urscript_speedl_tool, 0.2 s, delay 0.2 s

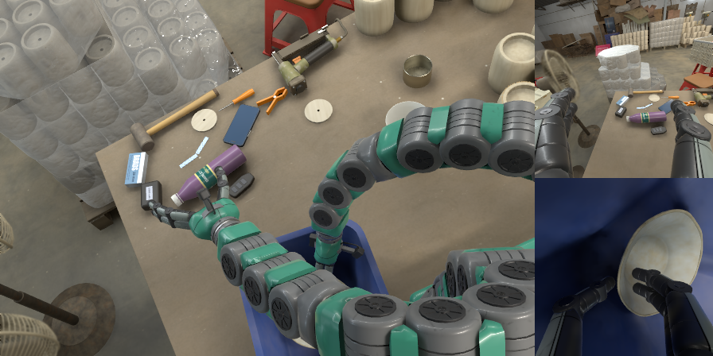R -104 1262 388, -15 91 -38, -27 -41 -87, 23, tips 0 -21 146, 12 19 147, -12 20 146. L -337 877 461, -62 29 73, 79 20 58, 126, tips 0 75 145, 12 -74 147, -12 -74 147. Camera 1332, -18 87 47, 98 20 0

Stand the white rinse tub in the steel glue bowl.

speedl(in_tool([-0.002, 0.039, -0.172, 0.00, 0.00, 0.00]), a=5) # right
rq_move(208) # right
set_thumb([0.000, 0.000, 0.000]) # right
set_index([0.000, 0.000, 0.000]) # right
set_middle([0.000, 0.000, 0.000]) # right
speedl(in_tool([0.000, 0.000, 0.000, 0.00, 0.00, 0.00]), a=5) # left
rq_move(0) # left
set_thumb([0.000, 0.000, 0.000]) # left
set_index([0.000, 0.000, 0.000]) # left
set_middle([0.000, 0.000, 0.000]) # left
